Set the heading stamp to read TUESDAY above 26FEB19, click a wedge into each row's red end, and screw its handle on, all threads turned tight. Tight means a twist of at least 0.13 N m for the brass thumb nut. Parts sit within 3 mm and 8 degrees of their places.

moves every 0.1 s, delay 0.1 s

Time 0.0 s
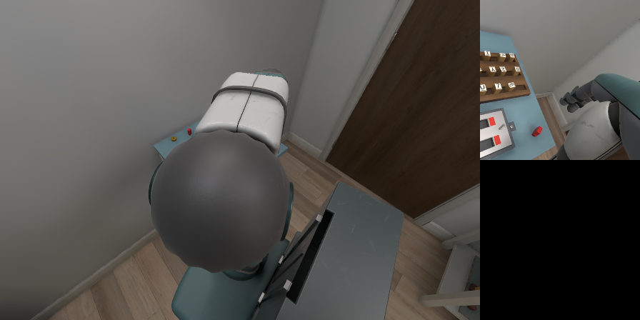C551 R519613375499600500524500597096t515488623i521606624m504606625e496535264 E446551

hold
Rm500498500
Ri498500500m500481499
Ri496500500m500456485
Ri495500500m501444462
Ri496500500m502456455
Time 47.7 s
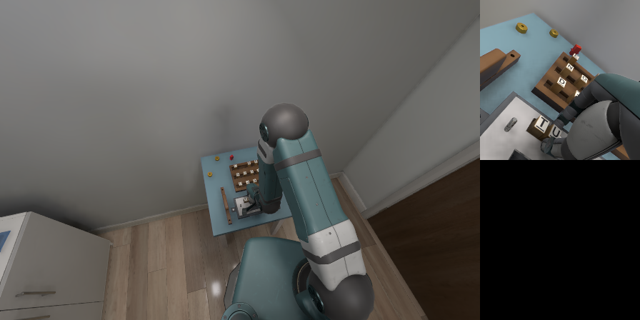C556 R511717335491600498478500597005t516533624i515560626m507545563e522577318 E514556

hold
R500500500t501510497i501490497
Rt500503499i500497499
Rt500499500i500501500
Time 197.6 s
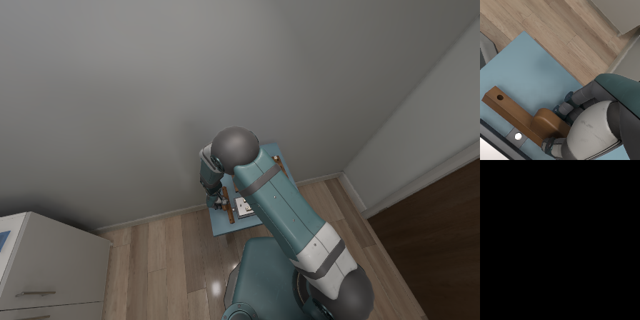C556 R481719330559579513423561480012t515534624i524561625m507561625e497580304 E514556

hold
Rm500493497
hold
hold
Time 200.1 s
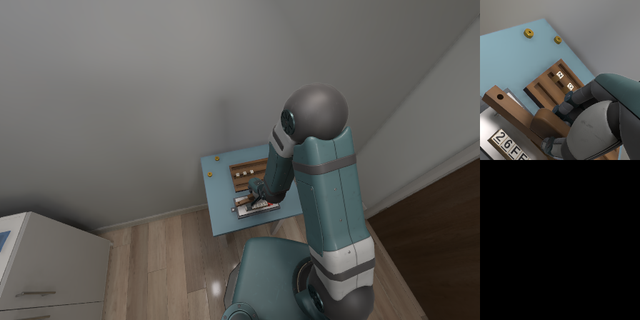C556 R517700332502600492470508595012t516534624i524561625m507561625e529557305 E514556

R507502501501504502500
R503504500500501500500
R501505500
hold
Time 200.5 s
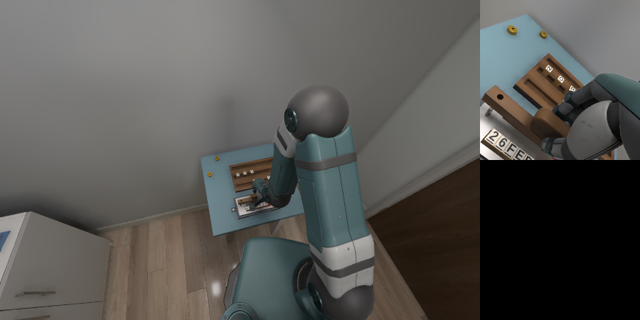C556 R519701332499600494476506597012t516534624i524561625m507561625e531559307 E514556

hold
hold
R500500500
R500501500
hold
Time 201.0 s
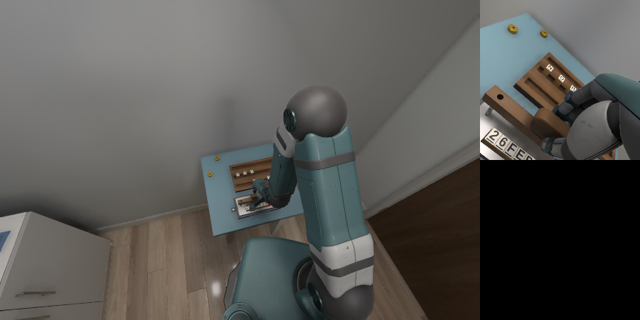C556 R519702332499600494476506597012t516534624i524561625m507561625e531560308 E514556

hold
hold
R500502500
R500504500501500500500
R500505500
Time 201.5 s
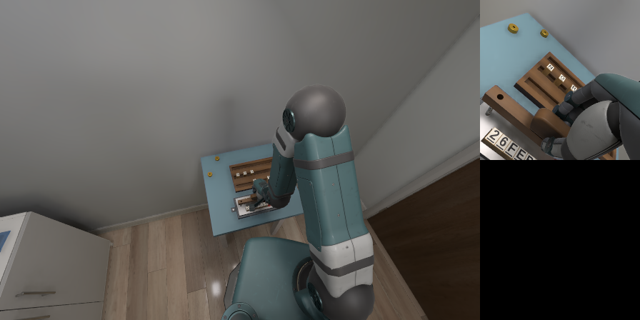C556 R519703332499600494476505597012t516534624i524561625m507561625e531560308 E514556

R500506499
R500506500501500501500
R500505500
R500504500
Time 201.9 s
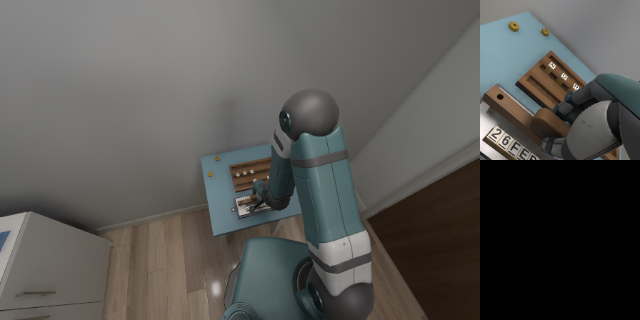C556 R519705332498600495476504597012t516534624i524561625m507561625e530563311 E514556

R500504500
R500504500
R500504500
R499504500t503513496i498492498
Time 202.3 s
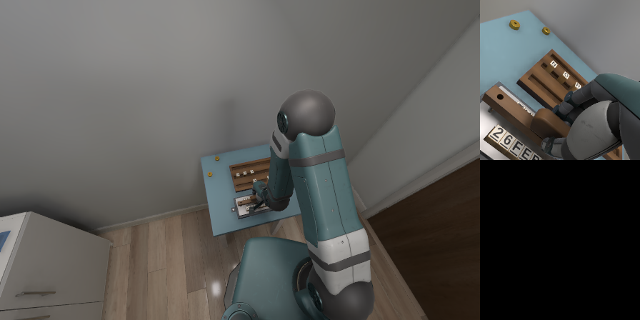C556 R519707332498600495476504597012t516534624i524561625m507561625e529565312 E514556

R500504499
R501504498
R502504499
R502504501500501500500
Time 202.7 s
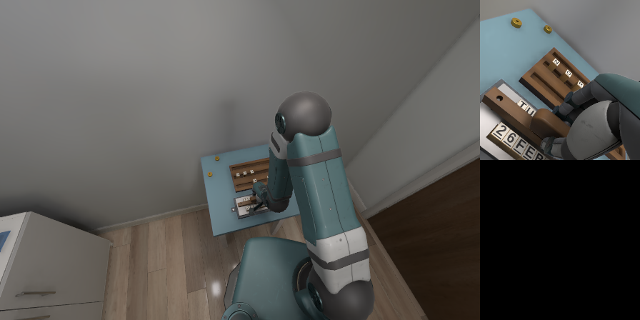C556 R519709332498600496476504597012t516534624i524561625m507561625e529567314 E514556

R501504501
R500505501
R500505500
R500504500
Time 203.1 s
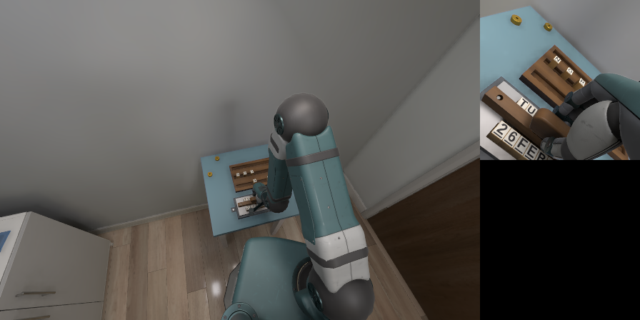C556 R519711332498600495477504597012t516534624i524560625m507561625e529569315 E514556

R500504500
R500504500
R500503500
hold
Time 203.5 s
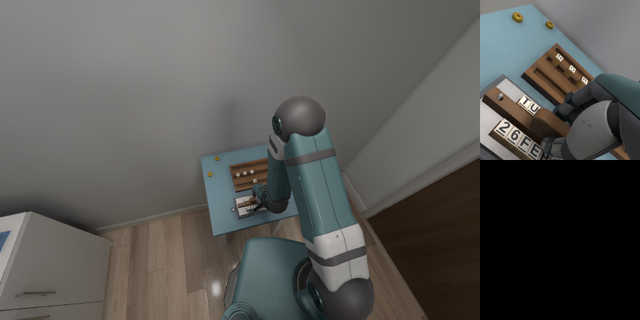C556 R519713332498600495477504597012t516534624i524560625m507561625e528571316 E514556

R500500500500500500500
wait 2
Rt501507498i499496498m500496498
Rt500501500i500499500m500499500
Rt500498500i500502500m500502500
